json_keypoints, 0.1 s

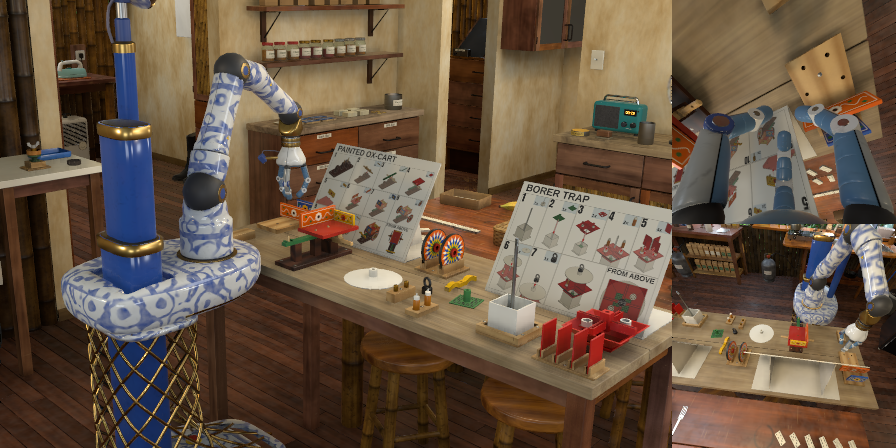R 483 140 128, -2 -3 -100, 85 52 -3, 30, tips 0 -23 146, 20 12 147, -20 12 147. Base. Camera -1135 -1701 751, 67 68 -28, 71 -70 1
{"arm": {"points": [485.7, 143.8, 247.7, 462.2, 127.2, 128.5, 504.7, 153.3, 127.0], "thumb": [0.0, -23.3, 146.4], "index": [19.6, 11.8, 146.8], "middle": [-19.5, 11.7, 146.7]}, "base": [0.0, 0.0, 0.000]}

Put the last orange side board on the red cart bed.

{"arm": {"points": [515.7, 189.0, 230.5, 490.4, 181.1, 110.9, 538.1, 194.0, 110.1], "thumb": [0.0, -23.1, 146.4], "index": [19.3, 11.7, 146.0], "middle": [-19.6, 11.7, 146.7]}, "base": [0.0, 0.1, 0.000]}
